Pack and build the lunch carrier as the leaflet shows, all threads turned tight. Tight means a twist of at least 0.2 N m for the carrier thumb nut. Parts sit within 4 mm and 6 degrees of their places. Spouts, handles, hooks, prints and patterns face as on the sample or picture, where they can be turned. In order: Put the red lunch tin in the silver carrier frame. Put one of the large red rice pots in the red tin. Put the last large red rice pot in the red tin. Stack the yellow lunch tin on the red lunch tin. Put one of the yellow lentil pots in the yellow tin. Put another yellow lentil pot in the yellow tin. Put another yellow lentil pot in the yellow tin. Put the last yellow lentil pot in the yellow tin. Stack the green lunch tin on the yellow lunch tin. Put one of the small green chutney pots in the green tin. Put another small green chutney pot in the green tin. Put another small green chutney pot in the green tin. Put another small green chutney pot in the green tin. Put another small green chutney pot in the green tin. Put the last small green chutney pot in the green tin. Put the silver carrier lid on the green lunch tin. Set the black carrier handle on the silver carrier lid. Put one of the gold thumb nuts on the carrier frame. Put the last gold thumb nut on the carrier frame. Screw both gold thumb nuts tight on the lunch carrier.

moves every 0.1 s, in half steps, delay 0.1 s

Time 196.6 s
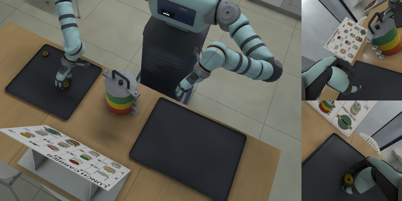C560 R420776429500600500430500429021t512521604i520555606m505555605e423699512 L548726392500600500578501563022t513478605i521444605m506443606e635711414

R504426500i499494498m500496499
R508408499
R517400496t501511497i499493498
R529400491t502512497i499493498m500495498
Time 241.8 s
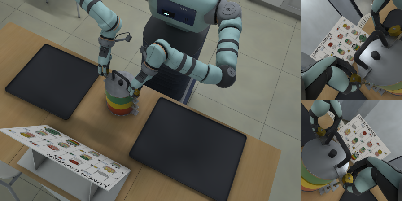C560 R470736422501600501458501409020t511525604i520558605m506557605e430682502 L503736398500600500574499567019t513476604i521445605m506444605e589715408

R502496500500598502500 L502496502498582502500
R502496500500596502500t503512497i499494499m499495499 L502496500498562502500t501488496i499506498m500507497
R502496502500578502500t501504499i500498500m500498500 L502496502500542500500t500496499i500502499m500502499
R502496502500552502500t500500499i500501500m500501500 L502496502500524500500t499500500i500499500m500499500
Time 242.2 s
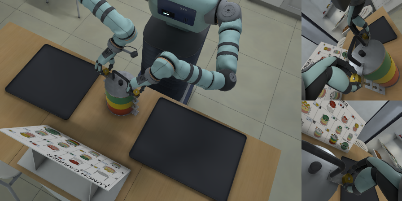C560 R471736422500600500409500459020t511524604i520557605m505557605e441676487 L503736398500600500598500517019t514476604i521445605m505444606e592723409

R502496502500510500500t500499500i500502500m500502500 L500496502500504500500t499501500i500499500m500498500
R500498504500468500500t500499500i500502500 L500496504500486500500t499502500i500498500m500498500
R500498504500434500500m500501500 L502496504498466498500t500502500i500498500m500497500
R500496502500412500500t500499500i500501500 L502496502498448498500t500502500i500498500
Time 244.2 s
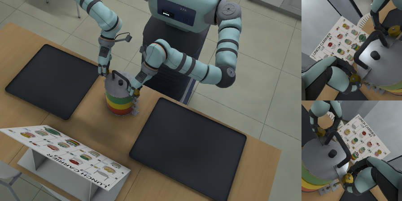C560 R470736422501600500458500409020t511524604i520557605m505557605e430682502 L503736398501600500574499567019t514476604i520444605m505443605e589716408

R502496500502598502500t503514496i499493498m500494498 L502496500500582502500
R502496500502594500500t502511497i499495499m500496499 L502496500500564502500t499488497i499506499m500507498
R502496502500578502500t501504499i500498500m500499500 L502496502498542500500t500496499i500502499m500502499
R502496502500552502500t500499500i500501500m500501500 L500496502498524500500t500501500i500499500m500499500
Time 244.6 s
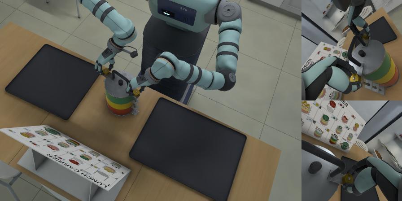C560 R471736422501600500409501459020t511524604i520557605m505556605e440676487 L503736398499600500599500517020t515476604i520444605m505444605e591723409

R502496502500510500500t500499500i500502500m500502500 L500496502500504500500t500501500i500499500m500498500
R500496502500468500500t500499500 L502496502500486500500t499501500i500498500m500498500
R500496504500434500500 L502496504500466500500t499501500m500498500
R500496504500412500500 L500496504500448498500
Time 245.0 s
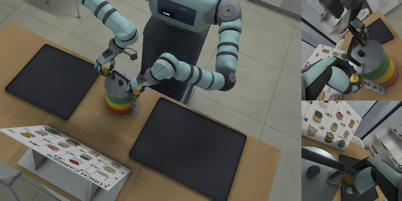C560 R471736422500600500410500456024t511522604i520559605m505558605e443675485 L503735398500600500598500519024t515478605i520442605m505441606e591723409

R500498504500404500500i500499500 L500496504500428498500e492480497
R500498504500402500500i500499500 L500498502500410500500t499501500
R500498502500400500500 L500498502500402500500
R500496502500404500500 L502496502500400500500t499502500
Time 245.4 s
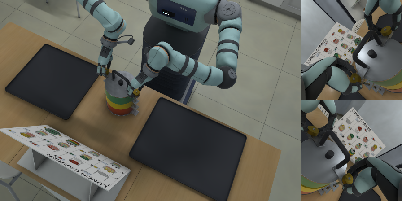C560 R471736422500600500462500407024t511522604i520559605m505559605e432680499 L503736398500600500571499570025t514479605i520441605m505441606e590718408

R500496502498426498500 L502496502498400500500t499501500
R500496502498448498500t501502500m500501500 L500496502498404502500t499497500i500502500m500503500
R502496500500466500500t502502500i500498500m500499500 L502494502498422502500t499495500i500504500m500505500
R502496500500482500500t502508498i499495499m500496499 L502494502500446500500t499495500m500505500
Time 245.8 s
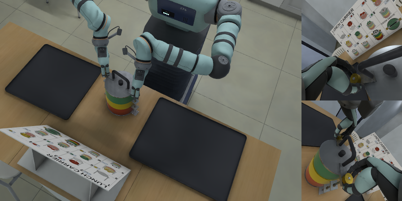C560 R470736422500600500512500401024t512523604i520559605m505559605e427684508 L502736398500600499507500600024t513479605i520442605m505442606e579703410

R504496500500498500500t502513496i499492498m500493498 L504494502500490500500t500499499i499500500m500501499
R504496502500512500500t501515496i499492498 L504496502500534500500t501493498i499502499m500503498e521544488
R504496502500526500500i499491498m500494498 L504498502502568500500t502487496i499505499m500507497
R504496500500540500500 L504496502502588500500t502484495i499508498m500509497
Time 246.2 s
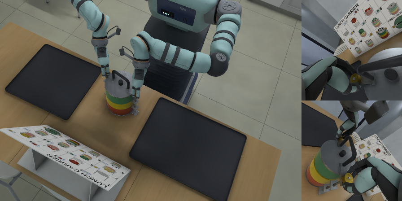C560 R470736422500600500510500400020t512525604i520558605m505557604e427685508 L502736398501600500511500599021t513477604i520443605m505443605e577701411

R504496502500564500500t502508498i499494499m500496499 L504496502500598502500
R504498502500586500500t503510498 L504496502500600502500
R504496500500596500500t503511497i499493499m500495499 L504496500500600500500t500485496
R502496500500600502500t503513496i499492498m500494498 L502496500500596500500
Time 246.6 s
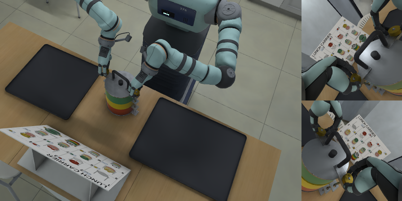C560 R470736422501600500459500409020t511524604i520557605m505557605e430682502 L503736398500600500575500567019t514476604i520444605m505443605e589717408

R502498500500600502500t504515496 L502496500500582500500
R502496500500594502500t503511497i499495499m500496499 L502496502500564500500t500489497i499505499m500506498e493524507
R502496502500578502500t501504499i500498500m500499500 L500496502498542502500t500496499i500502499m500502499
R502496502500554502500t500499500i500501500m500501500 L500496502498522502500t500501500i500499500m500499500
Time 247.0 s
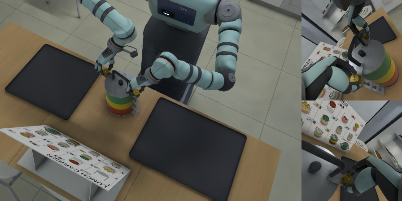C560 R471736422500600500409500458020t511524604i520557606m506556605e440676487 L503736398500600500599500517020t514476604i520444605m505444605e591723409

R502496502500510500500i500502500m500502500 L502496502500504500500t500501500
R500498502500468500500t500498500i500502500m500502500 L500496504500488498500t499502500i500498500m500498500
R500498502500434500500i500502500 L500496504500466498500
R500496504500412500500 L502496502500446500500
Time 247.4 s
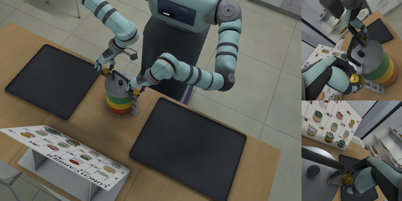C560 R471736422500600500410500456024t511522604i520559606m506559605e442675485 L503735398500600500598500519024t514479605i520442605m505442605e591724409

R500498504500404500500m500499500 L502496504498426500500
R500498504500402500500t500499500 L500498504498410500500i500501500
R500496502500402500500t501499500i500499500 L500498502500402500500e466460500
R500496502500408498500 L500496502500408502500
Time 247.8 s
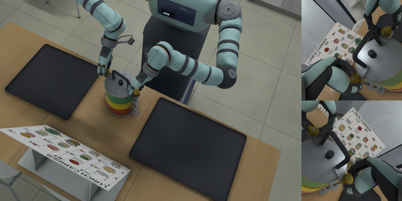C560 R471736423499600501462500407026t511521604i520560606m506559605e432680499 L503736398500600500571500571025t514479605i520442605m505441605e590718408

R500496502498444498500t501499500 L502496502500444502500
R500496500498480500500 L502494500500480500500
R504496500 L504496500500496500500
Li500499500
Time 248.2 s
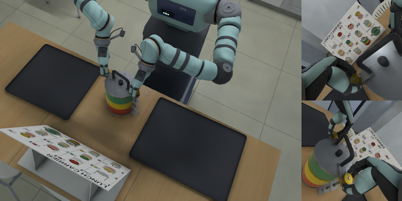C560 R470736422500600500496500400026t511520604i520560606m506558605e428683506 L502735398500600500542500591025t514479605i520442605m505441605e584711409

Rm500501500 Lt500501500
L502496502
R502498502500490500500 L502496502500478500500t499501500
R502498502500474500500 L502498502500438500500
